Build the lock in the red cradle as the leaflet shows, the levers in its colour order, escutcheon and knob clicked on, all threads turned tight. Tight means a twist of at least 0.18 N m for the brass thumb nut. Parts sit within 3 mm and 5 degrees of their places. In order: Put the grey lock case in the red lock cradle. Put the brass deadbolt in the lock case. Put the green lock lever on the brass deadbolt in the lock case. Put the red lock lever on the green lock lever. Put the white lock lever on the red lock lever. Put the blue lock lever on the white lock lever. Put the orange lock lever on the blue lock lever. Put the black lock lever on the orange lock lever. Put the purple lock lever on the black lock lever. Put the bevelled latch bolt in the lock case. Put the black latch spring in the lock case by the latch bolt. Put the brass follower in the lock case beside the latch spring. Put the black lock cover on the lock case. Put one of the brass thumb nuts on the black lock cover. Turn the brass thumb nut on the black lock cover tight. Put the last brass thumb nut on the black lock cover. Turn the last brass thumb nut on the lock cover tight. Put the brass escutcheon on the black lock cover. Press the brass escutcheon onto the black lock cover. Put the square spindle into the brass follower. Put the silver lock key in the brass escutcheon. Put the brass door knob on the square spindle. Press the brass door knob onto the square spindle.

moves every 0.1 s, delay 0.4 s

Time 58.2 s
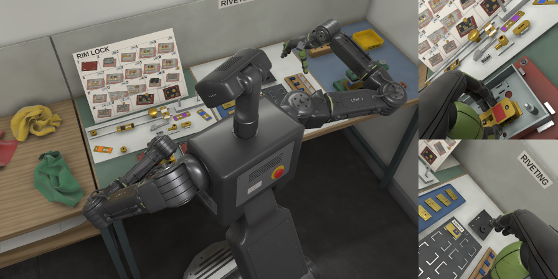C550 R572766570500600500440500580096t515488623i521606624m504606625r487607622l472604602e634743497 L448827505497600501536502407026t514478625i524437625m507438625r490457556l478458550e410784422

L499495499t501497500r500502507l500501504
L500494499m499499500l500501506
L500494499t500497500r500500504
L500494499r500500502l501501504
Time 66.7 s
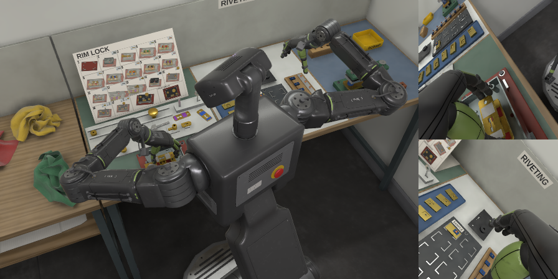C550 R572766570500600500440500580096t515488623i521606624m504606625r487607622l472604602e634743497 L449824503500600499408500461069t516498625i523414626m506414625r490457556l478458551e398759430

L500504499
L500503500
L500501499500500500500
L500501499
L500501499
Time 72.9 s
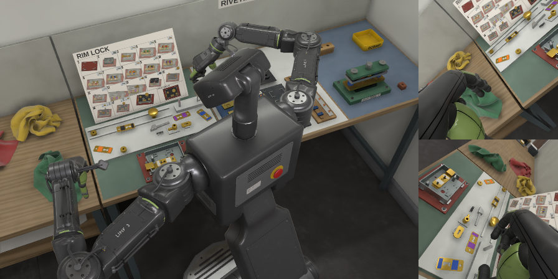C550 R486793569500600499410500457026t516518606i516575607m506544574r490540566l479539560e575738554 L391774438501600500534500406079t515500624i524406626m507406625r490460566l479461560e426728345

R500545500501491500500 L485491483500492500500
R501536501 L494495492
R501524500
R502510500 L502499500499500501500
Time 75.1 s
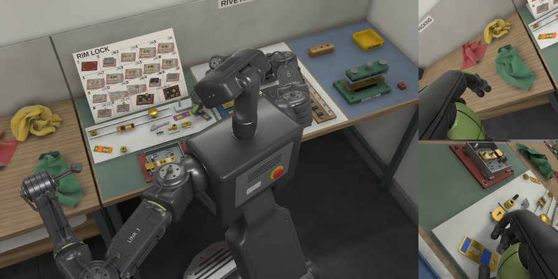C550 R484831568500600500425500434026t516518606i516575607m506544574r490540566l479539560e561756553 L377766422500600500560500420079t515500624i524406626m507406625r490460566l479461560e434727340

hold
Rt501505500i500496501
hold
L502499500
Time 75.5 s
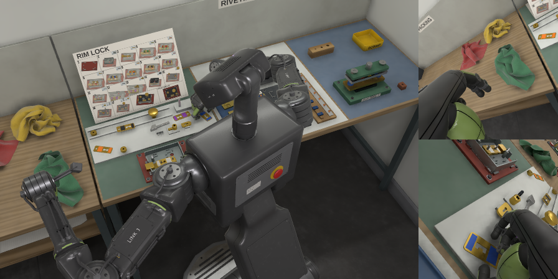C550 R484836568500600500425500434026t516518606i517575607m506544574r490540566l479539560e560758552 L377766422500600500560500420079t515500624i524406626m507406625r490460566l479461560e434727340

Ri500495500
Ri501495500
Ri501495500
Rt499496500i500495500
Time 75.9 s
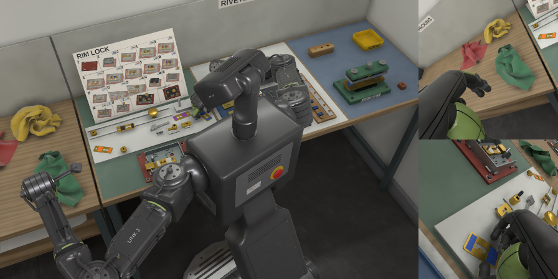C550 R484836568500600500425500434021t517523606i517573608m506544574r490540566l479539560e560758552 L377766422500600500560500420079t515500624i524406626m507406625r490460566l479461560e434727340

Ri500495500
Ri500495500
Rt500498500i501495500
Ri500495500
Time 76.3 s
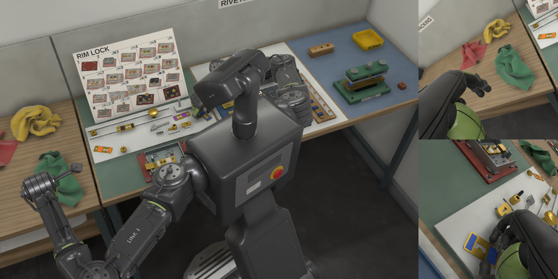C550 R484836568500600500425500434018t517523606i517568607m506544574r490540566l479539560e560758552 L377766422500600500560500420079t515500624i524406626m507406625r490460566l479461560e434727340

Ri500495501
Ri500495500
Ri501495500
Ri501495500
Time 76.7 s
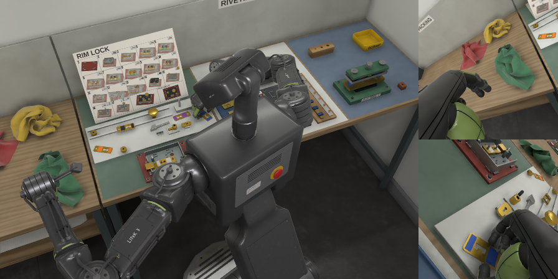C550 R484836568500600500425500434019t516519606i518563607m506544574r490540566l479539560e560758552 L377766422500600500560500420079t515500624i524406626m507406625r490460566l479461560e434727340

Rt500501500i500499500
Rt500504499i500497498m500500499r500500499l500500499
Rt500505499m500500497r500500497l501500497
Ri501496498
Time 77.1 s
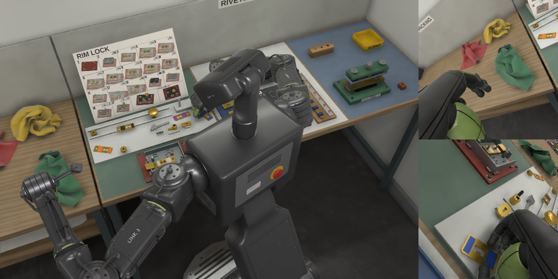C550 R484836568500600500425500434018t516519607i518560608m506544574r490540566l479539560e560758552 L377766422500600500560500420079t515500624i524406626m507406625r490460566l479461560e434727340

Rm500500497r500500497
Rm500500497r500500497l500500497
R500497499m500500497
R500493499m500500497r500500497
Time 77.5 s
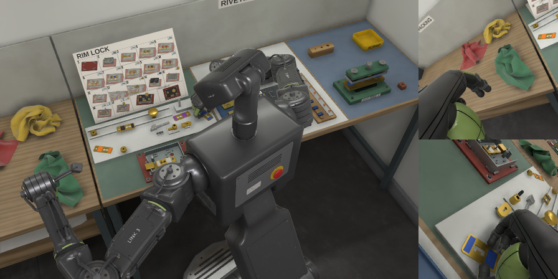C550 R485836568500600500425500434017t516520607i518561608m506544572r490540564l479539558e560758552 L377766422500600500560500420079t515500624i524406626m507406625r490460566l479461560e434727340

R501490500m500500497r500501497l500501498
R501490500
R501489499m500500497
R501490499m500501498r499501499l500501499
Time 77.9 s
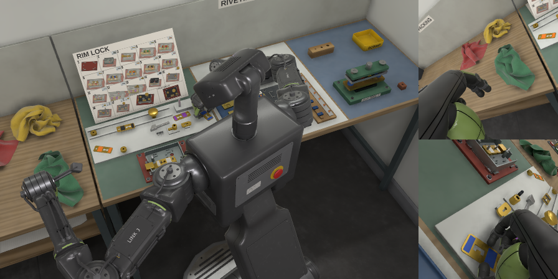C550 R484835568501600500425501434017t517521607i518561609m506544568r490540561l479539555e560758553 L377766422500600500560500420079t515500624i524406626m507406625r490460566l479461560e434727340

R501493499
hold
hold
hold
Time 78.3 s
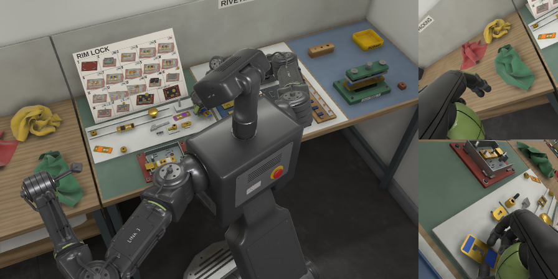C550 R485831568500600500425500434017t517521607i518561609m506544565r490541558l479540553e561756553 L377766422500600500560500420079t515500624i524406626m507406625r490460566l479461560e434727340

hold
R497492494500506500500t500503498i501493497r500501499
R492486486499513500500t500505498i501492496m500500499l500501499
R485487474499522500500i501491496r500501498e514485502
R480491465499529499500i501492496e508478504
R482494468499527500500t499504497e502480504
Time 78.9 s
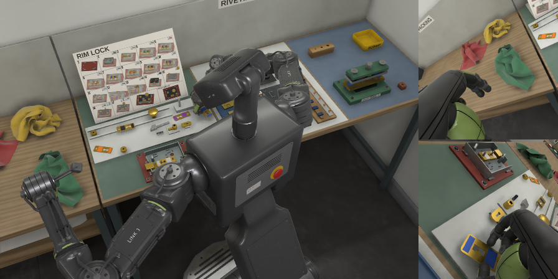C550 R485830568500600500425500434017t517521607i518561609m506545564r490542558l478541552e562756553 L377766422500600500560500420079t515500624i524406626m507406625r490460566l479461560e434727340

R486497474498523501500m500500499e498484503
R487499477498521501500e495490502
R488499478498520500500e493498501
R489499478498520500500e496510499
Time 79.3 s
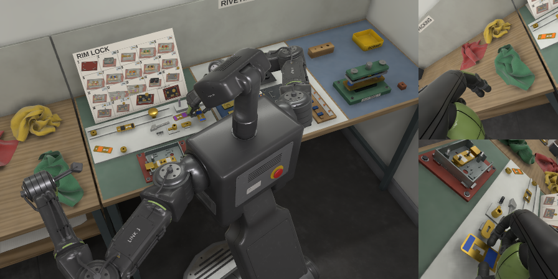C550 R477825556502600499406501465016t517522608i518562609m506545563r490543556l478542551e567747555 L377766422500600500560500420079t515500624i524406626m507406625r490460566l479461560e434727340

R488499479499520500500e498524496
R487499478499523500500e495531494
R484499473499528501500
R481499469499532501500
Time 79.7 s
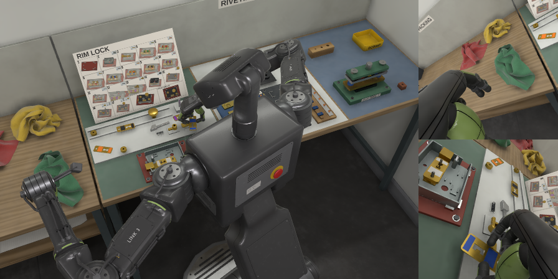C550 R472825547501600497400501491016t517522608i518562609m506545563r490543556l478542551e565745555 L377766422500600500560500420079t515500624i524406626m507406625r490460566l479461560e434727340

R479499466499534502500
R478499465499534502500
R478499464499534502500e447530479
R478499463499533501500e443527473
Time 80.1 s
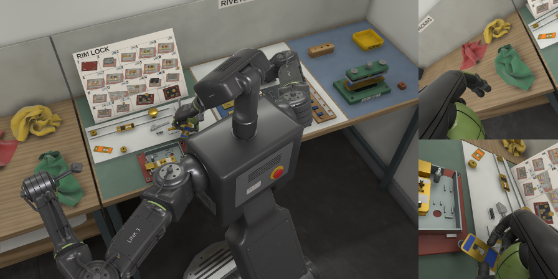C550 R465825534499600494405501532016t517522608i518562609m506545563r490543556l478542551e558761552 L377766422500600500560500420079t515500624i524406626m507406625r490460566l479461560e434727340

R479500463500530501500e442521470
R483501469500524501500e452513472
R490503481500514501500
R497503492500506500500
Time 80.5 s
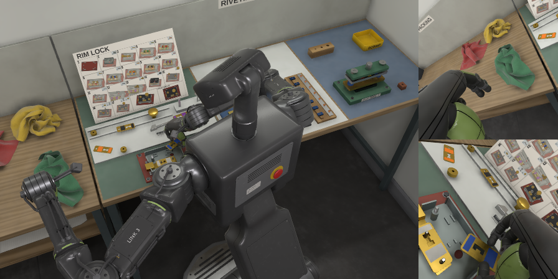C550 R456825520494600494429500570016t517522608i518562609m506545563r490543556l478542551e544771545 L377766422500600500560500420079t515500624i524406626m507406625r490460566l479461560e434727340

hold
Rt498504497i502491495
R501500500
hold
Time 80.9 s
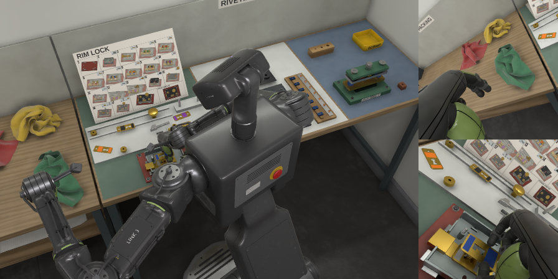C550 R448826506491600496458500591016t517522608i518562609m506545563r490543556l478542551e524779533 L377766422500600500560500420079t515500624i524406626m507406625r490460566l479461560e434727340

hold
R502500499500499501500
R504502498500498502500
R504503498
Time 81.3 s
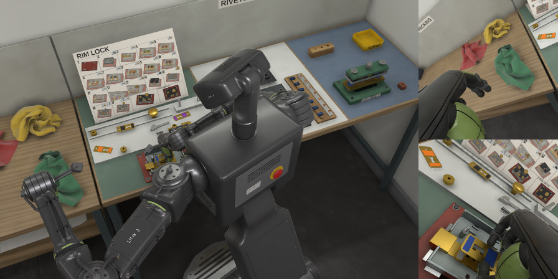C550 R448826506491600496459500591016t517522608i518562609m506545563r490543556l478542551e524779533 L377766422500600500560500420079t515500624i524406626m507406625r490460566l479461560e434727340

R503502499500499501500
hold
hold
hold
